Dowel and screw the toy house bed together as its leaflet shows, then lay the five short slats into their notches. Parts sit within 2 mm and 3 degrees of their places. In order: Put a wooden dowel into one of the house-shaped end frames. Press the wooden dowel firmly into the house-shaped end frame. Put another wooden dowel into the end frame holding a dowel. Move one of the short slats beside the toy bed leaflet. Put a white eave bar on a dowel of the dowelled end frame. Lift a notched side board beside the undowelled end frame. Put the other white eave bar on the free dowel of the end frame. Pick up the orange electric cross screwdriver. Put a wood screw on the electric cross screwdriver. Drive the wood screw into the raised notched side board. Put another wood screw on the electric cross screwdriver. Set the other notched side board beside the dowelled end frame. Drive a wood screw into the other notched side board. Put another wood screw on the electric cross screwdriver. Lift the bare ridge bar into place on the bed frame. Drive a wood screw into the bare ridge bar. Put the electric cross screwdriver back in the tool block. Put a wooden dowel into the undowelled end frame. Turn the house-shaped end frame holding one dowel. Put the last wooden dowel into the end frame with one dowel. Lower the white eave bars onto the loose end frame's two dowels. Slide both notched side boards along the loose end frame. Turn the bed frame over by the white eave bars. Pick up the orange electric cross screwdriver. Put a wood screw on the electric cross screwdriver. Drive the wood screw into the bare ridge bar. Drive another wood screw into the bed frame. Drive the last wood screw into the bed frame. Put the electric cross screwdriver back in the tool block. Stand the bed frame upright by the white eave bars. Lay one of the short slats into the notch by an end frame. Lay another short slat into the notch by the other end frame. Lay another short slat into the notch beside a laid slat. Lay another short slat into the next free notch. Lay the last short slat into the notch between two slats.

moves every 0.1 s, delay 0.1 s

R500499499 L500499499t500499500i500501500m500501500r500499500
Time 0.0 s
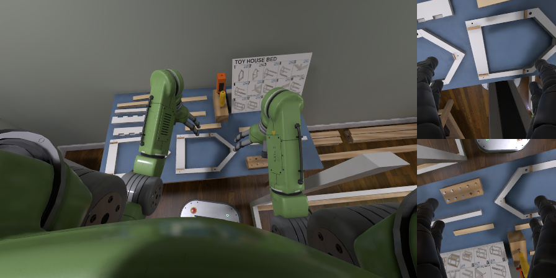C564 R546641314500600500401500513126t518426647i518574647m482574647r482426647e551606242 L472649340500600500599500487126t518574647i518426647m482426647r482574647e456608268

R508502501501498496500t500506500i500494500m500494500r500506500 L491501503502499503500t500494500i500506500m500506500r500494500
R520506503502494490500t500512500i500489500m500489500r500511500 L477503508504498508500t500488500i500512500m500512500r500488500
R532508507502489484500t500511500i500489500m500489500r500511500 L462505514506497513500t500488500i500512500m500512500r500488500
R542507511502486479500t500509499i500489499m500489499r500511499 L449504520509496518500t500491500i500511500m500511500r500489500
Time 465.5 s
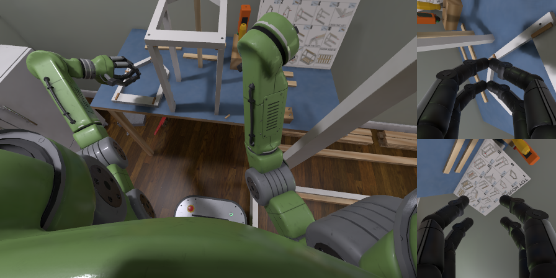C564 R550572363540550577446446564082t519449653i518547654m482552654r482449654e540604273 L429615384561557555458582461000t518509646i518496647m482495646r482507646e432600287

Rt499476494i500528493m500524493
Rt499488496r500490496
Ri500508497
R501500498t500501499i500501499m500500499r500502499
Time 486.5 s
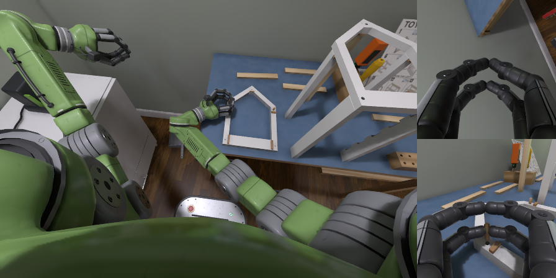C564 R526637370584500554554500416000t519493630i518506630m482510630r482491631e522620278 L429590383561557555458582461000t518510646i518497646m482494646r482507646e429590292

R501503499 Li500505498
hold
Lm500504498
hold
Li500504498
hold
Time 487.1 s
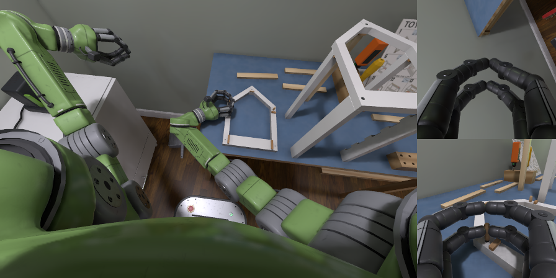C564 R526638370584500554554500416000t519493630i518506630m482510630r482491631e522620278 L429590383561557555458582461000t518510646i518497646m482494646r482507646e429590292

Lm500504499
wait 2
R501500499
R501501500
R501502500
hold
R501501499
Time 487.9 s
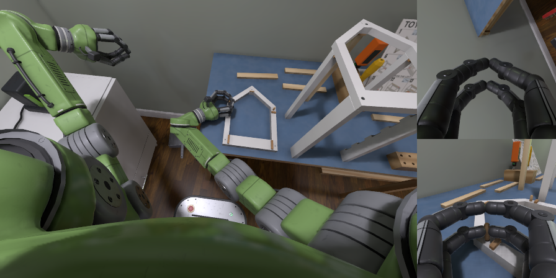C564 R527639370584500554554500416000t519493630i518506630m482510630r482491631e521620278 L429590383561557555458582461000t518510646i518497646m482494646r482507646e429590292

R501501499
R501502499
hold
R500501498 Lm500503498
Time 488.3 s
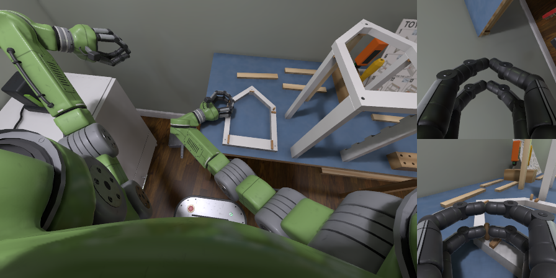C564 R527640370584500554554500416000t519493630i518506630m482510630r482491631e521620278 L429590383561557555458582461000t518510646i518497646m482494646r482507646e429590292

R500501498
R501501499
hold
hold
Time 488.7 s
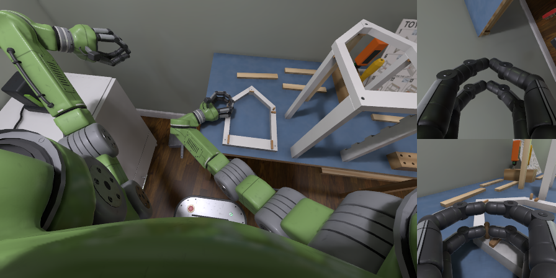C564 R527640370584500554554500416000t519493630i518506630m482510630r482491631e521620278 L429590383561557555458582461000t518510646i518497646m482494646r482507646e429590292

hold
Rt500498500i500502500m500500499r500500499
Rt500493500i500508500m500505500r500495499
Rt500490501i500511501m500508500r500491500
Ri500510501m500508501
Rt500495500
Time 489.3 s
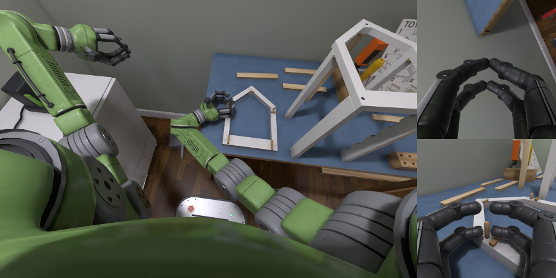C564 R527640370584500554554500416013t519485631i518514630m482515630r482486630e521620278 L429590383561557555458582461000t518510646i518497646m482494646r482507646e429590292

hold
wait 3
Rt500498500i500502500m500502500r500498500
R501497499t500497500i500503500m500503500r500497500
R501495499t500498500i500502500m500502500r500498500
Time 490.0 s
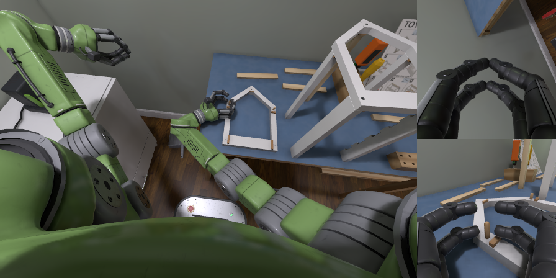C564 R527640370584500554554500416021t519481630i518518631m482518631r482482631e521620278 L429590383561557555458582461000t518510646i518497646m482494646r482507646e429590292

R501492499t500495500i500506500m500506500r500494500 Lm500504499
R500488499t500498500i500502500m500502500r500498500
R499484498t500493500i500507500m500507500r500493500
R497482497t500499500i500501500m500501500r500499500
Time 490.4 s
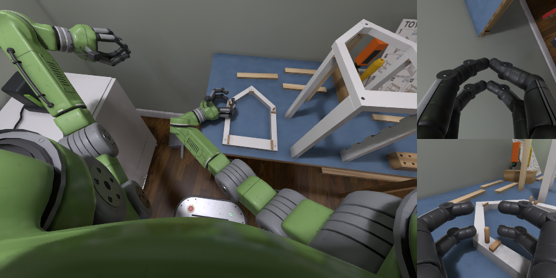C564 R526636370584500554554500416030t519477630i518523631m482523631r482477631e522620277 L429590383561557555458582461000t518510646i518497646m482494646r482507646e429590292

R495483495t500494501i500506500m500506500r500494500
R495485495t500495501i500505500m500505500r500495500
R497492496t500495500
R499497498
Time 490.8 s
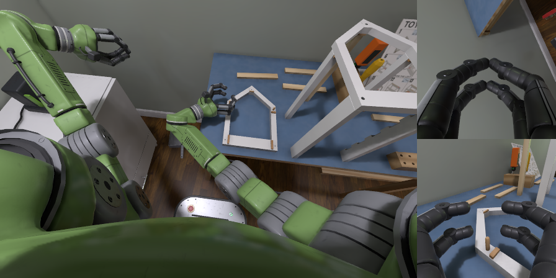C564 R524630369584500554554500416042t519471631i518528631m482529631r482471631e522619276 L429590383561557555458582461000t518510646i518497646m482494646r482507646e429590292

hold
hold
Ri500501500m500501500r500499500
Rt500496505i500506505m500506505r500494505
Rt500483514i500519514m500519514r500481514
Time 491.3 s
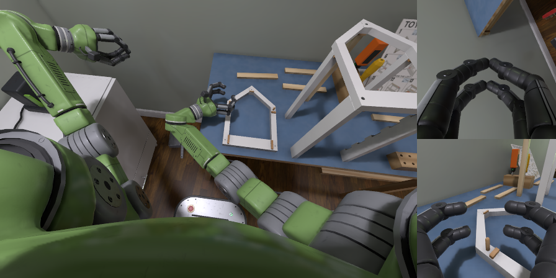C564 R524630369584500554554500416047t519468631i518531632m482531632r482469632e521619276 L429590383561557555458582461000t518510646i518497646m482494646r482507646e429590292

Rt500467516i500534516m500534516r500466516
Rt500465511i500536510m500536510r500464510
Rt500475503i500525503m500525503r500475503
Rt500487499i500512499
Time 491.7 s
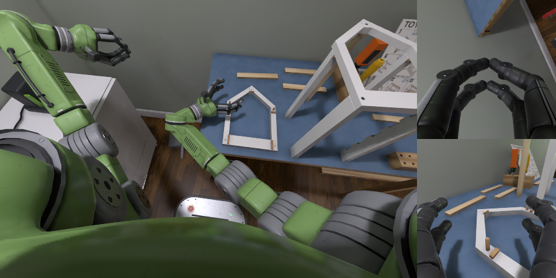C564 R524630369584500554554500416117t519434648i518567647m482567647r482433647e521619276 L429590383561557555458582461000t518510646i518497646m482494646r482507646e429590292

hold
hold
R501492499500501503500t500505500i500498500m500497500r500503500 Lm500503498
R501485499500502506500t500506500i500495500m500495500r500505500
R501487499500504511500i500495500
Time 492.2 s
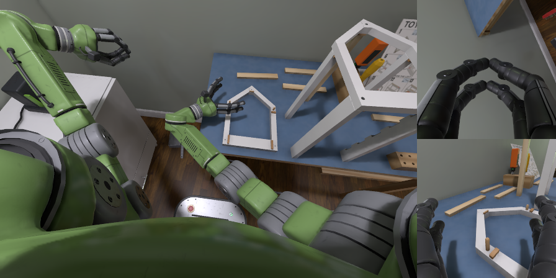C564 R524628369584501554554501416126t519427647i518574647m482573647r482427647e521619276 L429590383561557555458582461000t518510646i518497646m482494646r482507646e429590292

R500493500500506516500t500503500i500496500m500496500r500504500
R500496500500508518500t500503500i500496500m500496500r500504500
R500497500500508519500i500496500m500496500
R501497501500507519500t500502500i500496500m500497500r500503500
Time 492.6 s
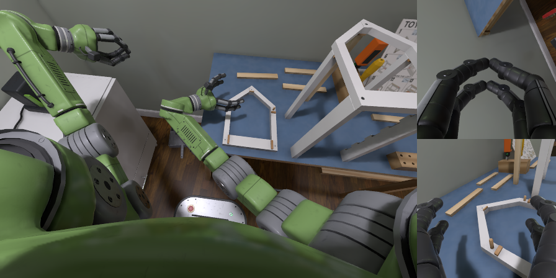C564 R524626369586522545544513411116t519434647i518566647m482566647r482434647e519614281 L429590383561557555458582461000t518510646i518497646m482494646r482507646e429590292

R501497501500507519500t500503500i500496500m500497500r500503500
R501498500500508519500i500496500m500497500r500503500
R500497500500508519500t500503500i500496500m500497500r500503500
R501498500500508519500t500503500i500496500m500497500r500503500
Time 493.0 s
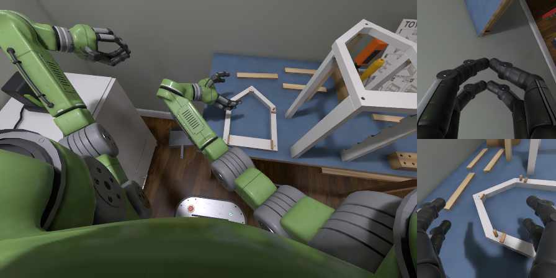C564 R524626369582543538531523408109t519437647i518562647m482563647r482437647e519610284 L429590383561557555458582461000t518510646i518497646m482494646r482507646e429590292

R501498501500507519500t500503500i500496500m500497500r500503500
R501498501500507519500t500503500i500496500m500497500r500503500
R501499500500507519500t500503500i500496500m500497500r500503500
R501499500500508519500t500503500i500496500m500497500r500503500
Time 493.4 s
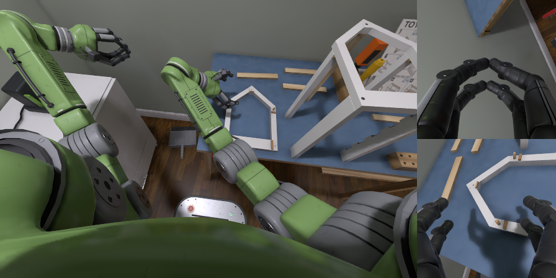C564 R523626369569567529511530405100t519441647i518557647m482559647r482441647e521604289 L429590383561557555458582461000t518510646i518497646m482494646r482507646e429590292

R501499501500508519500t500503500i500496500m500497500r500503500
R501499501500507519500t500503500i500496500m500497500r500503500 Lm500504499
R502500500500507519500t500503500i500496500m500497500r500503500
R502499500500507520500t500503500i500496500m500496500r500503500
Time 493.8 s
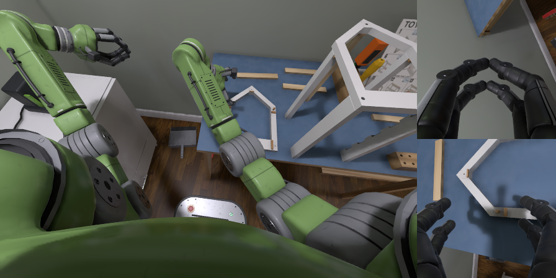C564 R523626370550584522491531405092t519445647i518552647m482556647r482444647e526600291 L429591383561557555458582461000t518510646i518497646m482494646r482507646e429590291

R502500500500507520500t500503500i500496500r500503500
R501500500500507519500t500503500i500496500m500496500r500503500
R501500500500507519500t500503500i500496500m500496500r500503500
R502499500500508519500t500503500i500495500r500503500
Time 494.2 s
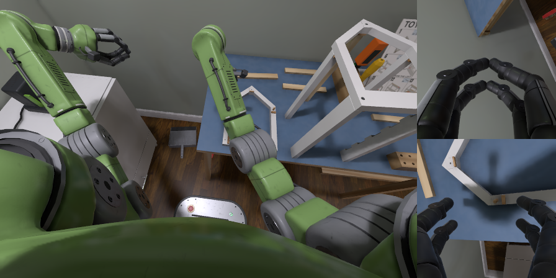C564 R522627370529594519475526407085t519448647i518549647m482552647r482447647e531597292 L429590383561557555458582461000t518510646i518497646m482494646r482507646e429590292

R502500500500508519500t500503500i500495500m500496500r500504500
R502500500500507519500t500503500i500495500m500496500
R502501499500507519500t500503500i500495500m500496500r500504500
R503501499500507519500t500503500i500495500m500496500r500504500
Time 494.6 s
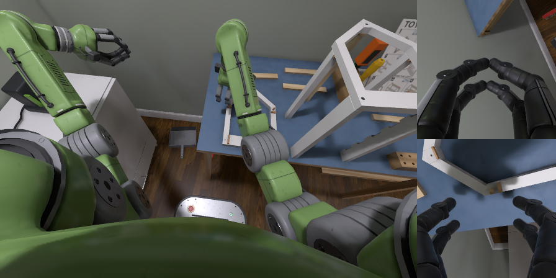C564 R522627370504598517459517411076t519451647i518543647m482548647r482451647e538597291 L429590383561557555458582461000t518510646i518497646m482494646r482507646e429590291

R503501499500507518500t500503500i500495500m500496500r500504500
R502500499500506516500t500503500i500495500m500496500r500504500
R502502499500505514500t500504500i500495500m500496500r500504500
R502508499500503510500t500504500i500495500m500495500r500504500e508502494 Le500501501
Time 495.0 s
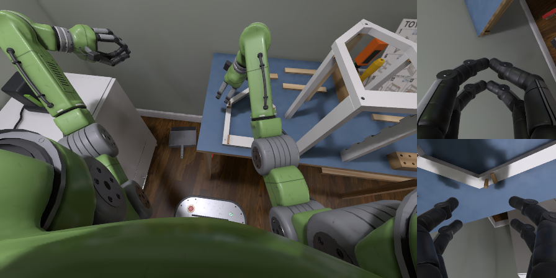C564 R522628370478596518446504416066t519455647i518537647m482543647r482456647e546599289 L429590383561557555458582461000t518510646i518497646m482494646r482507646e429590292

R501513499500502505500t500505500i500495500m500495500r500504500
R500509499t500505500i500495500m500495500r500505500
Rt500505500i500495500m500495500r500505500
R501499499t500505500i500495500m500495500r500505500
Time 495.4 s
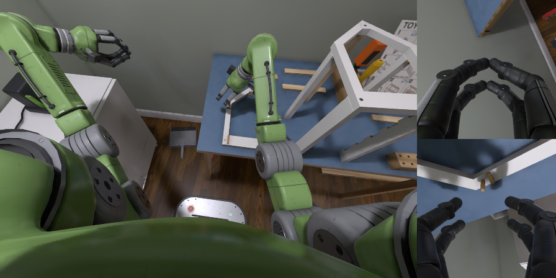C564 R522633371472594519443500418054t519461647i518532647m482538647r482460647e547601287 L429591383561557555458582461000t518510646i518497646m482494646r482507646e429591292

Rt500505500i500494500m500495500r500505500
Rt500505500i500494500m500495500r500505500
Rt500505500i500494500m500494500r500506500
Rt500505500i500494500m500494500r500506500
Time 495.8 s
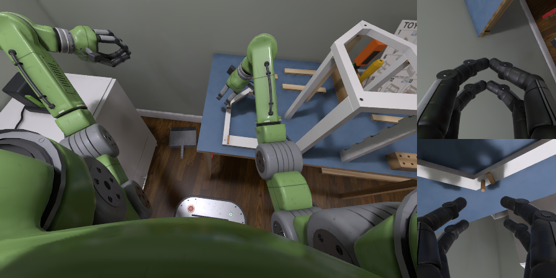C564 R522633370472594519443500418042t519467647i518525647m482532647r482466647e547601287 L429591383561557555458582461000t518510646i518497646m482494646r482507646e429591292

Rt500505500i500494500m500494500r500506500
Rt500505500i500494500m500494500r500506500
Rt500505500i500494500m500494500r500506500
Rt500505500i500494500m500494500r500506500 Lm500503498
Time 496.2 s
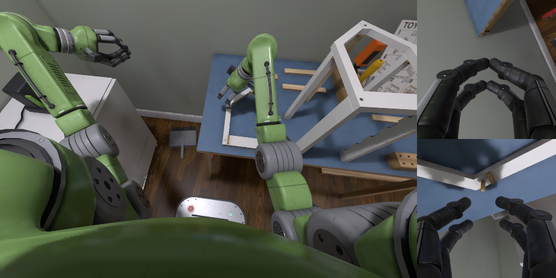C564 R522633370472594519443500418029t519473647i518519647m482525647r482473647e547601287 L429591383561557555458582461000t518510646i518497646m482494646r482507646e429591292

Rt500505500i500494500m500494500r500506500
Rt500505500i500494500m500494500r500506500
R501500499t500505500i500494500m500494500r500506500
R501501499t500505500i500494500m500494500r500506500
